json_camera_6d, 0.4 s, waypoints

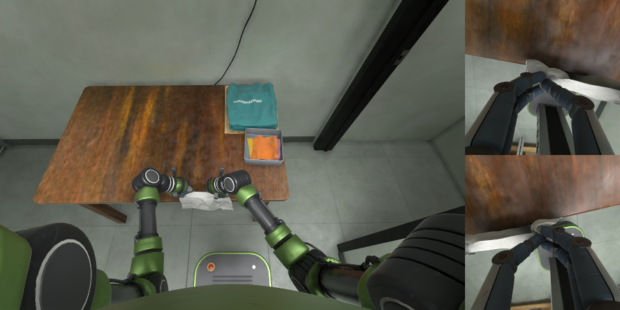R -60 167 929, -2 38 92, 99 13 -3, 0, tips 0 -7 146, 12 6 147, -12 4 147. L -216 166 929, 2 38 92, 99 -12 2, 0, tips 0 7 145, 12 -5 147, -12 -4 147. Base. Head 0 60. Camera 1005, 0 -50 -87
{"right": {"position": [-0.060, 0.167, 0.929], "rotation": [0.131, -0.915, 0.381, 0.991, 0.129, -0.032], "gripper": 0.000, "thumb": [0.000, -0.007, 0.146], "index": [0.012, 0.006, 0.147], "middle": [-0.012, 0.004, 0.147]}, "left": {"position": [-0.216, 0.166, 0.929], "rotation": [-0.118, -0.916, 0.382, 0.993, -0.118, 0.024], "gripper": 0.000, "thumb": [0.000, 0.007, 0.145], "index": [0.012, -0.005, 0.147], "middle": [-0.012, -0.004, 0.147]}, "base": [0.000, 0.000, 0.000], "head": [-0.001, 1.049]}

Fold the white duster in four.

{"right": {"position": [-0.060, 0.140, 0.958], "rotation": [0.119, -0.928, 0.354, 0.993, 0.117, -0.027], "gripper": 0.000, "thumb": [0.000, 0.006, 0.140], "index": [0.012, -0.004, 0.143], "middle": [-0.012, -0.005, 0.143]}, "left": {"position": [-0.216, 0.140, 0.959], "rotation": [-0.115, -0.923, 0.369, 0.993, -0.113, 0.025], "gripper": 0.000, "thumb": [0.000, -0.005, 0.140], "index": [0.012, 0.004, 0.143], "middle": [-0.012, 0.006, 0.142]}, "base": [0.000, 0.000, 0.000], "head": [0.002, 1.049]}
